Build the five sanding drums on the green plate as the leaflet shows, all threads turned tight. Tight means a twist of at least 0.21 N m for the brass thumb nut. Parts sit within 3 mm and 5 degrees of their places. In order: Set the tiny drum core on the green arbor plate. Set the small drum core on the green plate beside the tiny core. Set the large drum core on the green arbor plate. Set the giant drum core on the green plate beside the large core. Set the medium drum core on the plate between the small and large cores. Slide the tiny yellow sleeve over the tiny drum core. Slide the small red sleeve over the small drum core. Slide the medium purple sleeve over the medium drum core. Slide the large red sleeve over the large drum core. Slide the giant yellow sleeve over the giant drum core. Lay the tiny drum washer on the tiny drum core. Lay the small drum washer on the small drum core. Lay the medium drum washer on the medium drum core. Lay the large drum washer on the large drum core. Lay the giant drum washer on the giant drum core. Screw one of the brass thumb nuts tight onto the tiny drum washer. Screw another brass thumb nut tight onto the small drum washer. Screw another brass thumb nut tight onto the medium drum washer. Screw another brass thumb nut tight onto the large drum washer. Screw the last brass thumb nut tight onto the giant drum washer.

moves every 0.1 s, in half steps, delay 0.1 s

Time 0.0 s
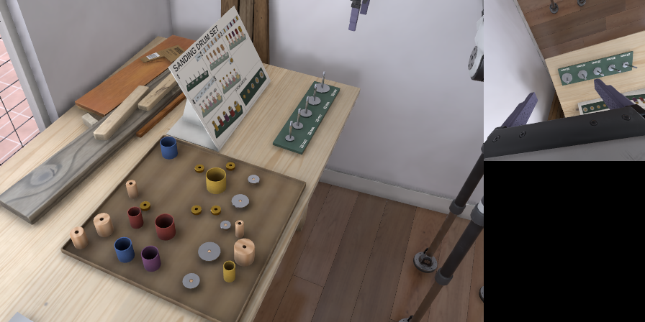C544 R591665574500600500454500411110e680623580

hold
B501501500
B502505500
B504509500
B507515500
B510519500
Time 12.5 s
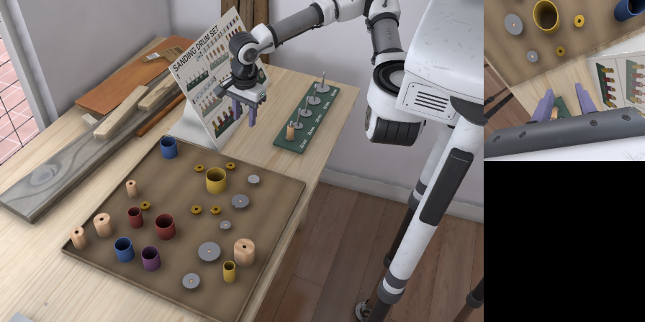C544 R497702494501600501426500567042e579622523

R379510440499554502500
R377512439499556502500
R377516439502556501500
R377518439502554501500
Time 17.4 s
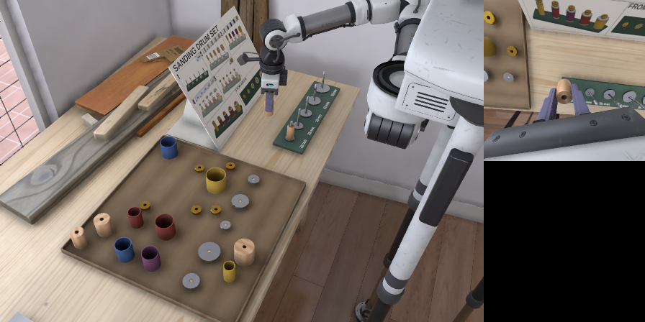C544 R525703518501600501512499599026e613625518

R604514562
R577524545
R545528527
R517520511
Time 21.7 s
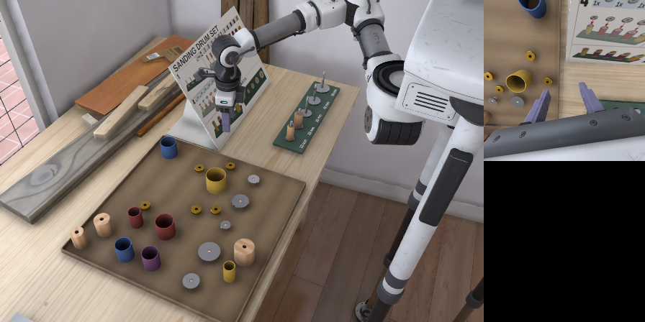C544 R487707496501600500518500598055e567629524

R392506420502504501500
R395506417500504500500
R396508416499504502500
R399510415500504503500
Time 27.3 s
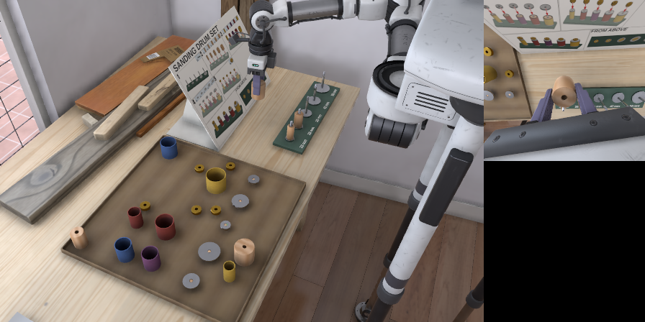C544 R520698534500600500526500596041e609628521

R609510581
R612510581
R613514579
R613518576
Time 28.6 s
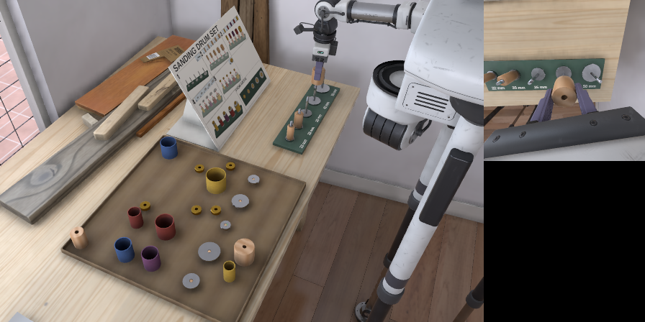C544 R566708565501600500526500596041e635636509

hold
R497500500
hold
R498500499
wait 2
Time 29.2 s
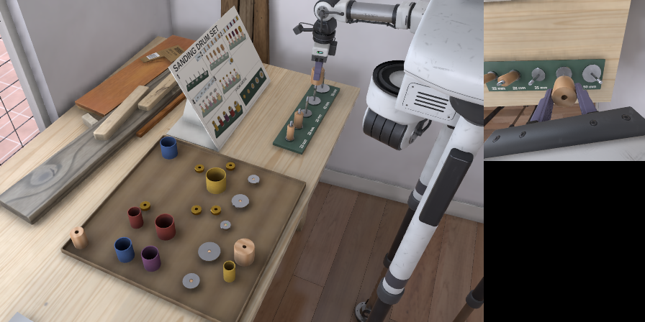C544 R565708565501600500526500596041e635636509

R500504500
R500508497
R500514497
R500518497
R500532500
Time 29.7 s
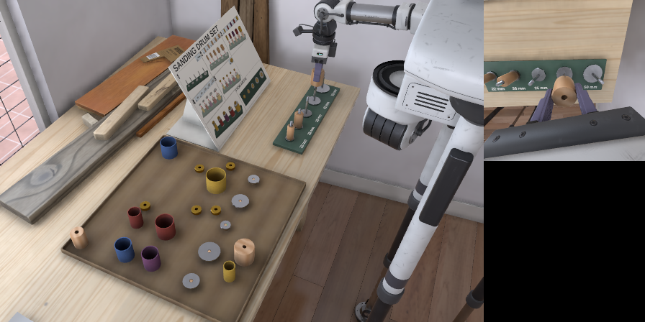C544 R565710564501600500526500596041e635637509

R500546500
R500560500
R498562499e497538508
R500554500e498538506
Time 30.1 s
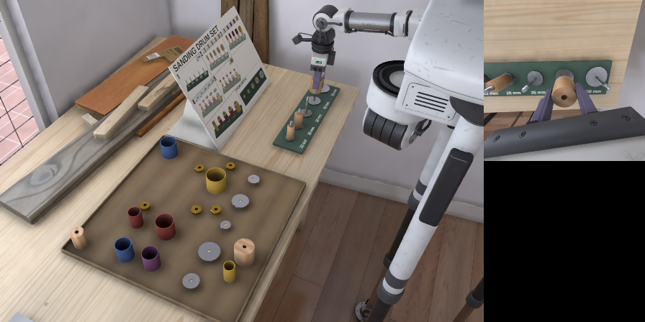C544 R565718564501600500526500596041e635641510

R500540500e500528503
R500522500e499510502
Re500502500
hold
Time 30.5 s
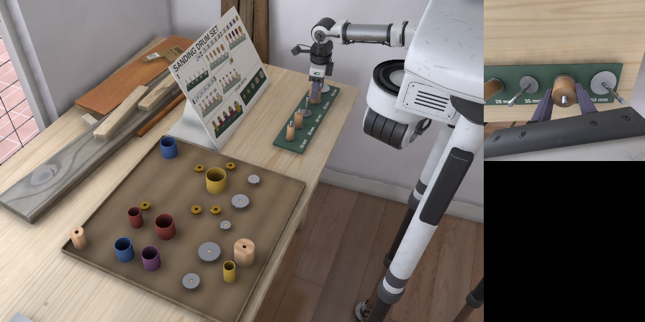C544 R565727564501600500526500596041e634646511

hold
R500500500500500500513
hold
hold
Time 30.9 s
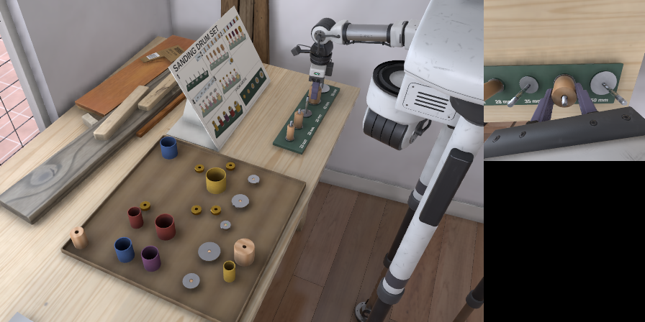C544 R565727564501600500526500596041e634646511

hold
R500496500
R500474500
R498446499
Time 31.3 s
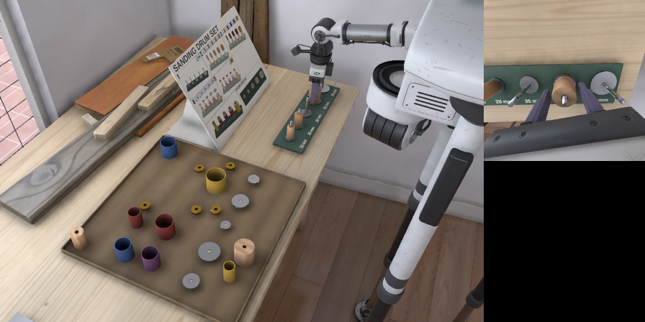C544 R565725564501600500526500596054e635645511

R497414495
R488398483500500500510
R465418447500498500500
R441456410498496499500
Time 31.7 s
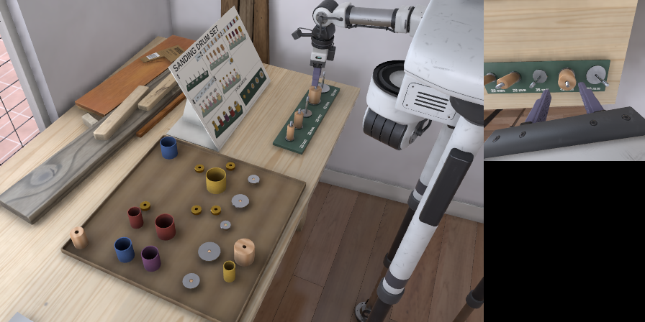C544 R562708560500600500526500597058e635635509

R428484388498494499500
R425492382499494502500
R429498380499494502500
R432500380499492502500
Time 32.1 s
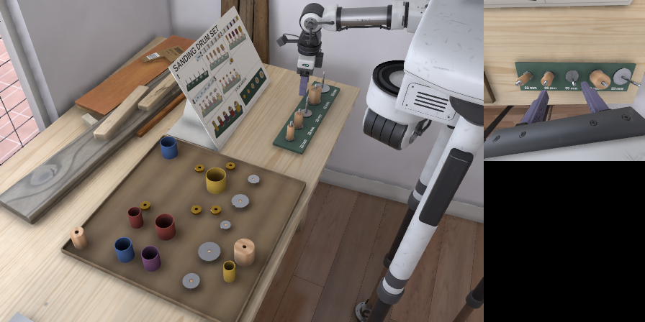C544 R548705537500600500522500598064e632631510

R433502378500492500500
R437502377500492500500e451494527
R438504375499490502500e442498531
R441506375497490500500e432498535
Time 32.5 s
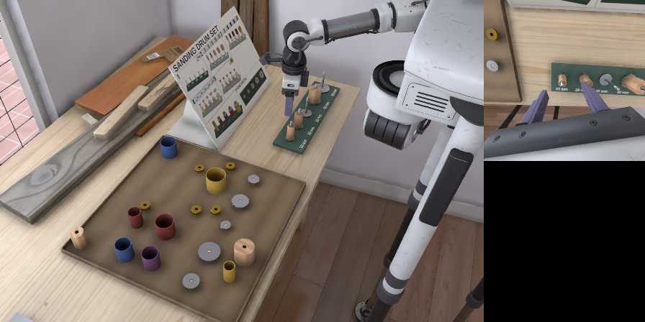C544 R536705515501600501517499599064e626629514

R444506374497490500500e416496536
R446506374500490500500e403496536
R449508374500490500500
R452510373499490502500
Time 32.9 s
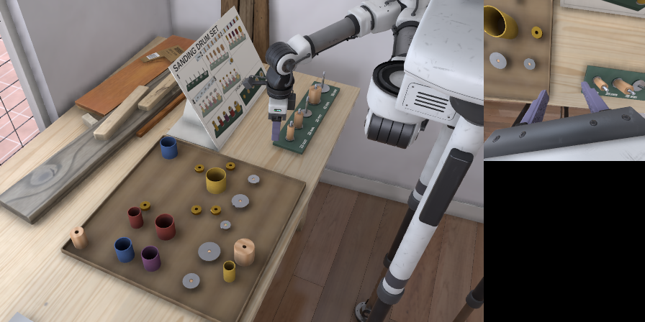C544 R524707489500600501510499600064e609628521

R453510372497490500500
R456510371499490502500
R459512371500492500500
R463514369500492500500
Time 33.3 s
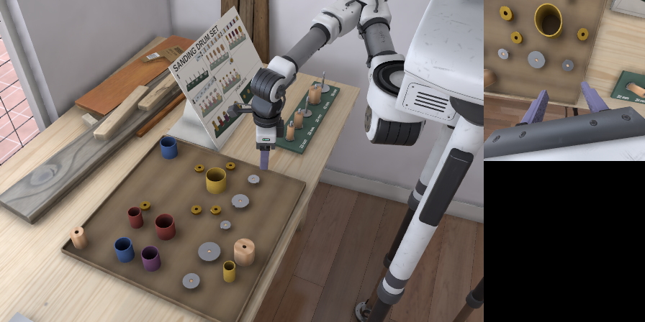C544 R514709460500600501502499600064e573627524

R464516368498492499500
R467516367497492500500
R469518368499492502500
R470522370500492500500e347526416
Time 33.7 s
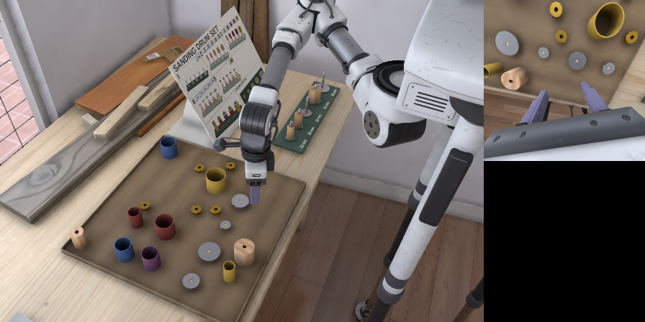C544 R508712436500600500498500600064e547629518

R475526373500494500500e362532407
R479530384499496502500
R487532413499496502500
R494530447
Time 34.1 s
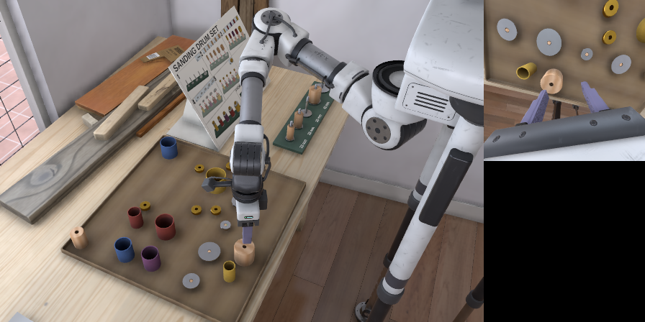C544 R503719410500600501493499600064e515635496

R496518476
hold
hold
hold
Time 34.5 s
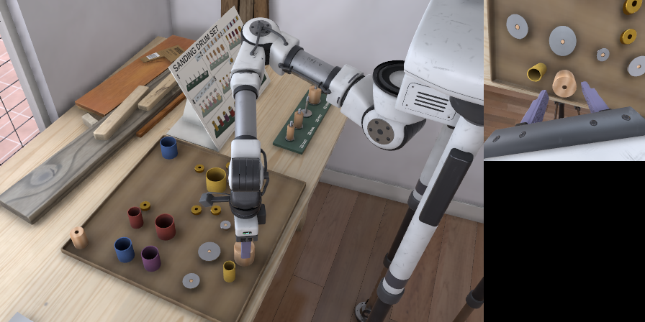C544 R502721407500600501493499600064e512637493

hold
R500518500
R502538501
R502546501
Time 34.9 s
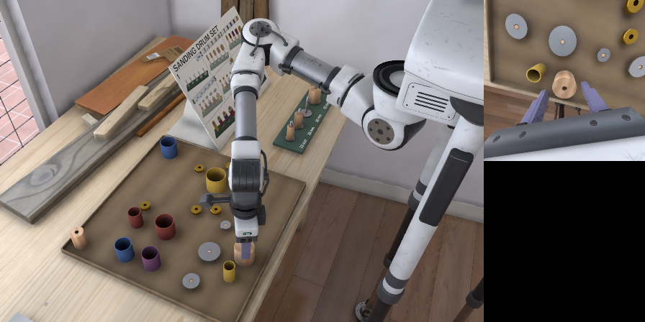C544 R502725407500600501493499600064e511639493

R500540500500500500491
R501526498
R500512500500500500460
R500502500500500500460
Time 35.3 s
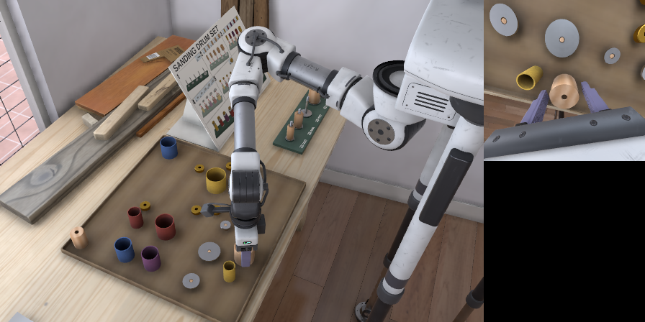C544 R502730407500600501493499600057e510642492

R500500500500500500460
R500500500500500500490
R502496501500500500490
R501476506500500500490
R500452516
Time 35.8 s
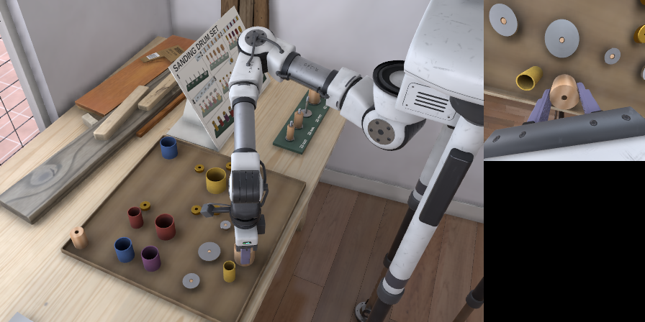C544 R502730407500600501493499600048e511641492

R499434550
R500432587
R504440615
R507452627
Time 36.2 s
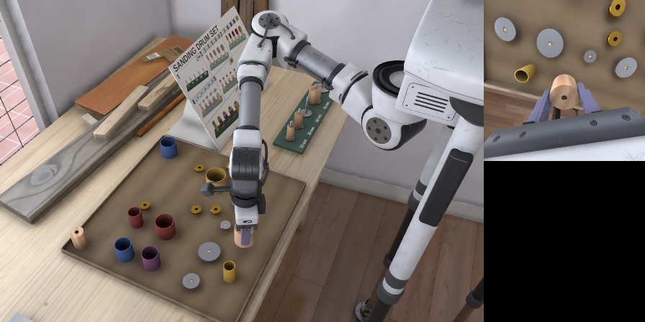C544 R502717420499600500493500600048e526632506

R509462631
R513468632
R517474633
R522478634e649500543
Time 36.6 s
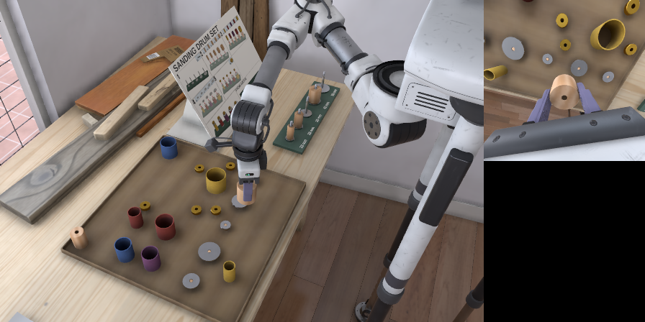C544 R505709446500600500493500600048e556627521

R525480634e647502529
R529482632
R533482633
R537484631
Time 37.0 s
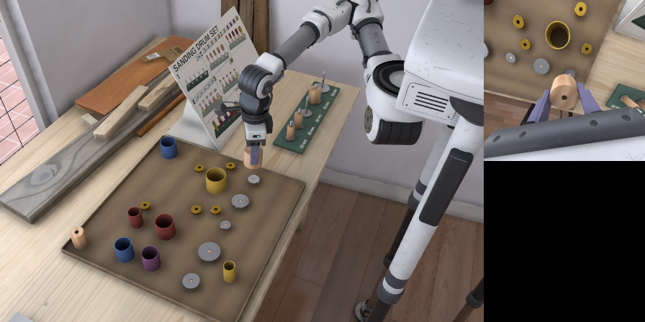C544 R509706470500600500493500600048e579627525

R540488631
R544490629
R548490630
R552490628
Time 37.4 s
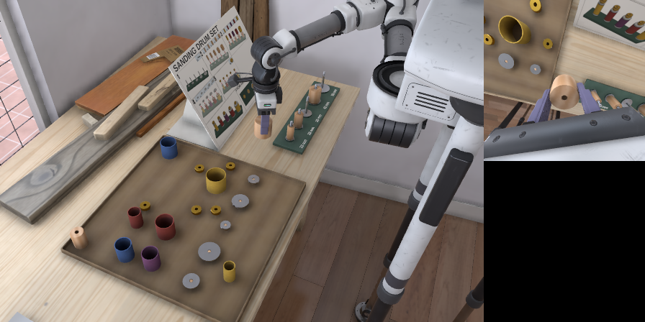C544 R519703500500600500493500600048e607629521

R556492626
R562494622
R564496622
R568498620
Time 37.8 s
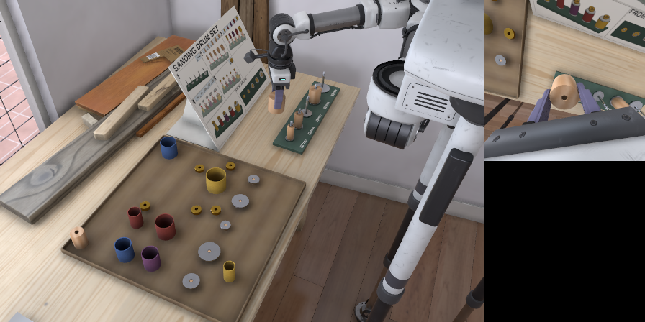C544 R529701522500600500493500600048e619630518

R573500618
R577500616
R579502613
R580504611
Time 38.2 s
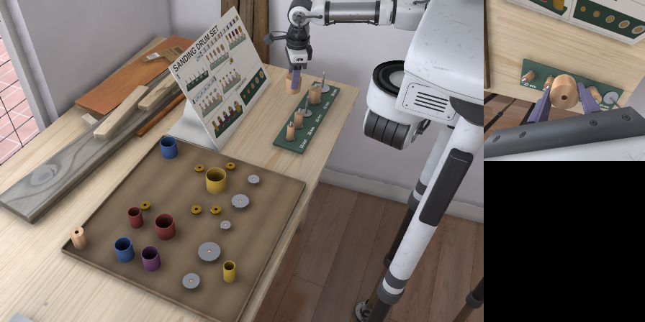C544 R544701546500600500493500600048e627633514

R584506610
R587508606
R587514599
R580522589
